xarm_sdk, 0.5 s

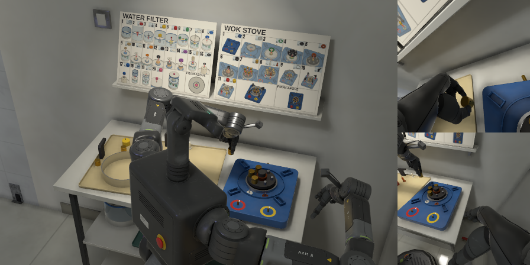R 478 -136 200, -35 36 -86, 83 55 -11, 96, tips 15 -12 123, 21 106 124, 4 106 125, -13 107 122, -28 104 102. L 494 355 146, 1 0 -100, -44 -90 -1, 10, tips 15 -30 124, 16 -65 125, 7 -45 63, -10 -43 56, -22 -42 51. Base. Camera -543 -887 1309, 48 68 -56, 82 -57 0
right.set_servo_cartesian([478.4, -136.4, 199.9, -172.6, -29.3, 120.1])
right.set_gripper_position(850)
right.move_thumb(14.9, -12.0, 123.1)
right.move_index(21.1, 105.6, 124.2)
right.move_middle(4.0, 106.3, 125.3)
right.move_ring(-12.5, 106.7, 121.6)
right.move_little(-28.1, 104.4, 102.2)
left.set_servo_cartesian([494.5, 354.5, 146.3, -179.7, -0.2, -26.3])
left.set_gripper_position(91)
left.move_thumb(14.8, -30.0, 123.9)
left.move_index(15.6, -65.3, 124.9)
left.move_middle(6.6, -45.1, 62.7)
left.move_ring(-10.2, -43.2, 56.3)
left.move_little(-22.2, -41.9, 51.4)
base.move(0.0, 0.0, 0.0)

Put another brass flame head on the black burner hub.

right.set_servo_cartesian([478.3, -137.1, 199.8, -172.7, -29.3, 120.1])
left.set_servo_cartesian([550.5, 246.4, 154.0, -179.7, -0.1, -13.7])
left.set_gripper_position(0)
left.move_thumb(15.9, -42.9, 120.0)
left.move_index(16.7, -51.7, 121.0)
left.move_middle(6.6, -45.1, 63.3)
left.move_ring(-10.3, -43.5, 56.5)
left.move_little(-21.7, -41.9, 51.8)
